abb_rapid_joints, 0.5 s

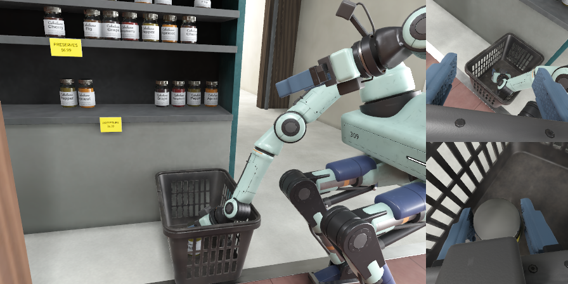R joints 18 110 1 30 46 -44 -32, 428 -331 107, 50 -60 -63, -77 -64 0, 58. L joints -9 2 -10 145 106 40 16, 300 39 660, 49 -76 -44, -83 -56 5, 94. Torso joints 18. Camera 611 575 724, -25 -92 -30, -97 25 4
T_ROB_R: MoveAbsJ [17.9,110.1,1.3,29.8,45.7,-43.9,-32.0], vmax, fine, tool0;
T_ROB_R: g_MoveTo 58.4;
T_ROB_L: MoveAbsJ [-9.1,1.9,-9.9,144.6,105.7,39.8,15.9], vmax, fine, tool0;
T_ROB_L: g_MoveTo 94.0;
Set_torso [17.5];

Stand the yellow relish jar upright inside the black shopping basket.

T_ROB_R: MoveAbsJ [17.7,108.2,1.0,33.3,45.0,-45.0,-30.4], vmax, fine, tool0;
T_ROB_R: g_MoveTo 88.4;
